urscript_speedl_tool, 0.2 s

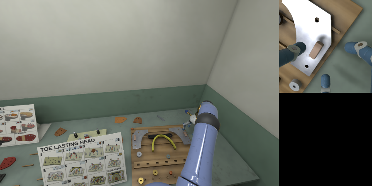R 394 741 582, -27 96 -3, 96 27 9, 73, tips 0 -45 147, 38 22 147, -38 22 147. Base. Camera 808, 0 56 83, 100 0 0

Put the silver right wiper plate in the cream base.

speedl(in_tool([0.001, 0.003, 0.009, 0.00, 0.00, 0.00]), a=5)
rq_move(123)
set_thumb([0.000, 0.000, 0.000])
set_index([0.000, 0.000, 0.000])
set_middle([0.000, 0.000, 0.000])
set_base([0.000, 0.000, 0.00])
